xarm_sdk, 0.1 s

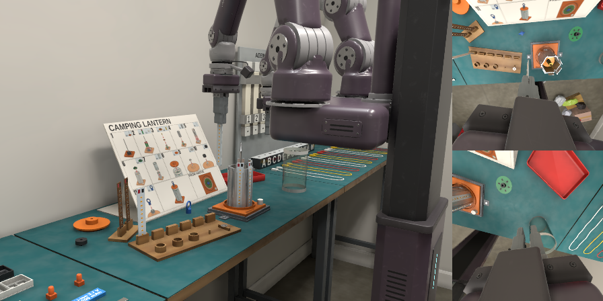R 389 -297 217, -1 1 -100, 50 -87 -1, 14. L 363 37 286, 1 1 -100, -25 -97 -1, 0. Base. Camera -304 978 407, 56 -81 -18, -82 -57 2
right.set_servo_cartesian([388.8, -296.8, 217.2, -179.4, 0.4, 29.7])
right.set_gripper_position(130)
left.set_servo_cartesian([362.7, 37.4, 286.2, -179.3, -0.2, -14.3])
left.set_gripper_position(4)
base.move(0.0, 0.0, 0.0)

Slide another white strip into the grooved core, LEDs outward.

right.set_servo_cartesian([388.8, -297.2, 217.1, -179.3, 0.4, 29.7])
left.set_servo_cartesian([360.3, -2.8, 288.1, -179.9, -0.3, -26.4])
base.move(-0.1, -0.2, 0.0)
